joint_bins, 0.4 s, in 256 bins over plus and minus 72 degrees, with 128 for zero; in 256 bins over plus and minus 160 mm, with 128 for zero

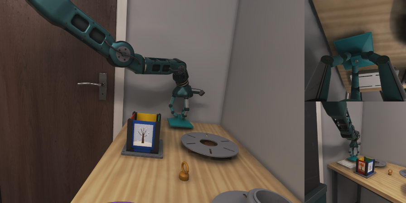R joints -11 52 40 16 -55 154, 680 146 58, 0 -1 -100, -84 -54 1, 27, tips 0 -21 152, 20 12 152, -17 10 151. Torso joints 716. Base. Camera 302 -603 275, 29 94 -19, 96 -28 7

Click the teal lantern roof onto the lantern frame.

128 128 130 128 126 129 20 128 132 125 124 124 123 132 125 124 157 128 128 128
